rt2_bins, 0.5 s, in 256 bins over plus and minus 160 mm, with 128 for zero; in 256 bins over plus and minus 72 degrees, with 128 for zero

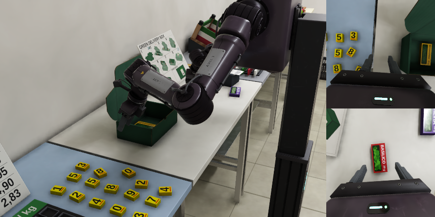R 424 -356 77, 12 -38 -92, -95 -31 0, 84. L 478 260 140, 43 -1 -90, -1 -100 0, 44. Base. Camera -213 1346 783, 40 -82 -41, -90 -44 0

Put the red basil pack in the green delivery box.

0 135 116 101 128 128 128 69 128 128 128 128 128 128 153 128 128 128
